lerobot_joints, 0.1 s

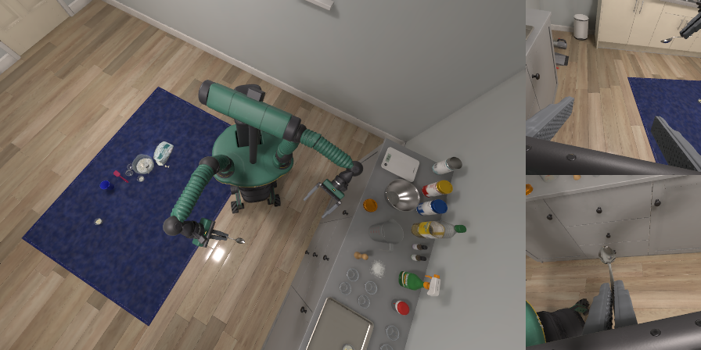R joints 12 16 -18 60 47 104 100, 505 -206 1020, 26 59 -77, 89 -45 -5, 6. L joints 46 -2 4 93 58 95 84, 443 252 1016, 49 -69 -53, -82 -57 -1, 110. Torso joints 320. Base. Camera 531 -72 2012, -28 9 -95, 18 98 4
{"right_j1.pos": 12.4, "right_j2.pos": 16.3, "right_j3.pos": -18.2, "right_j4.pos": 60.1, "right_j5.pos": 47.1, "right_j6.pos": 104.1, "right_j7.pos": 100.0, "right_grip.pos": 6, "left_j1.pos": 45.9, "left_j2.pos": -1.8, "left_j3.pos": 3.7, "left_j4.pos": 93.0, "left_j5.pos": 57.5, "left_j6.pos": 95.0, "left_j7.pos": 84.3, "left_grip.pos": 100, "t1.pos": 319.8, "forward.pos": 0.0, "left.pos": 0.0, "turn_left.pos": 0.0}

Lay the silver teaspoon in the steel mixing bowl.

{"right_j1.pos": 12.8, "right_j2.pos": 16.6, "right_j3.pos": -18.3, "right_j4.pos": 59.9, "right_j5.pos": 47.4, "right_j6.pos": 104.4, "right_j7.pos": 99.7, "right_grip.pos": 0, "left_j1.pos": 45.8, "left_j2.pos": -2.1, "left_j3.pos": 3.9, "left_j4.pos": 93.1, "left_j5.pos": 57.5, "left_j6.pos": 94.8, "left_j7.pos": 84.6, "left_grip.pos": 100, "t1.pos": 319.7, "forward.pos": -6.0, "left.pos": 23.5, "turn_left.pos": 1.7}
